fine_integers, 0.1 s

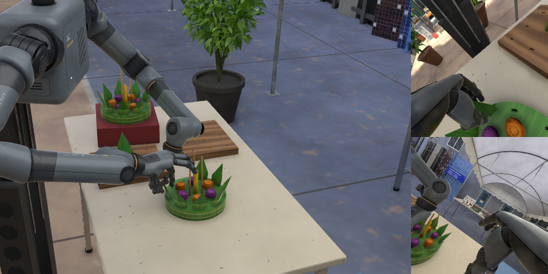R 417 -159 272, 37 35 -86, 76 42 50, 96, tips 17 -13 122, 29 106 123, 6 107 125, -18 107 121. L 372 69 91, 27 9 -96, 87 39 28, 23, tips 16 -27 124, 25 -66 124, 6 -66 125, -13 -40 66. Base. Camera 547 -1357 1038, -3 88 -47, 100 5 3
41747,-15935,27197,14212,25118,7508,9600,1686,-1279,12191,2907,10604,12347,560,10707,12459,-1798,10688,12105,37231,6923,9135,16021,24703,3393,2262,1627,-2725,12384,2529,-6648,12438,560,-6624,12471,-1308,-3994,6649,0,0,0

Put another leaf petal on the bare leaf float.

41737,-15933,27215,14208,25115,7506,9600,1682,-1267,12195,2905,10593,12350,560,10697,12462,-1797,10676,12109,36274,6701,12525,16022,24713,3391,2317,1630,-2737,12384,2570,-6652,12438,560,-6632,12468,-1327,-3993,6661,1,11,2
